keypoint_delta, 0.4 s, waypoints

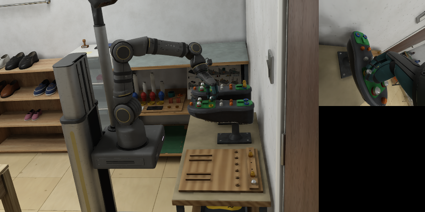R 161 601 1507, 0 100 0, 44 0 -90, 14, tips 9 25 105, 22 51 105, 6 53 106. Base. Camera 790, -4 38 92, 99 11 0

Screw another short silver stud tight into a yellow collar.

R500499500471499485528500516t503494499i499507500m500505500 B500500500
